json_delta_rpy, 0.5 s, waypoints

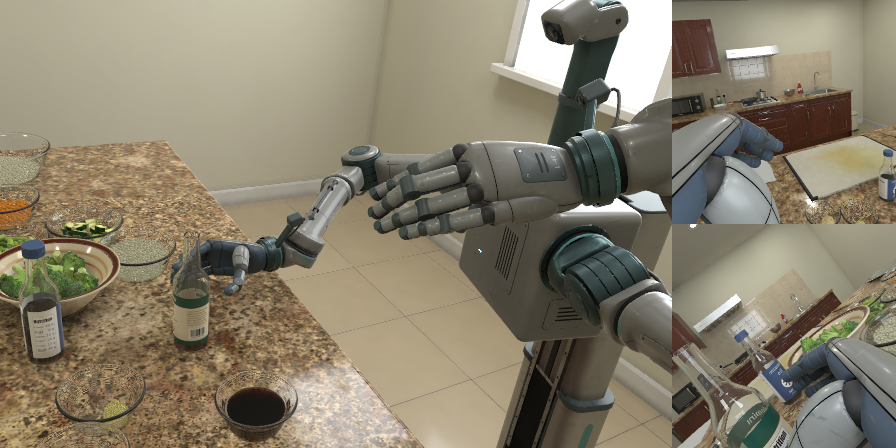R 637 -44 99, 51 85 -12, 86 -50 14, 81, tips 15 -1 122, 21 95 121, 4 96 123, -12 97 120, -28 96 101. L 462 364 420, 42 -51 -75, -91 -23 -35, 93, tips 15 10 122, 21 -103 119, 4 -105 123, -13 -106 119, -28 -102 98. Camera 700 847 658, -27 -85 -44, -96 25 11

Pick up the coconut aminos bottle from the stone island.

{"right": {"position": {"x": 29.1, "y": 50.8, "z": -4.7}, "rotation": {"roll": 0.0, "pitch": 0.0, "yaw": -0.5}, "grip": 0.61, "thumb": {"thumb_x": 0.0, "thumb_y": 13.1, "thumb_z": 0.0}, "index": {"index_x": 0.0, "index_y": -12.8, "index_z": 2.1}, "middle": {"middle_x": 0.0, "middle_y": -10.4, "middle_z": 0.1}, "ring": {"ring_x": 0.0, "ring_y": -12.9, "ring_z": 0.0}, "little": {"little_x": 0.9, "little_y": -10.9, "little_z": 4.7}}, "left": {"position": {"x": 0.2, "y": 0.2, "z": -0.1}}}
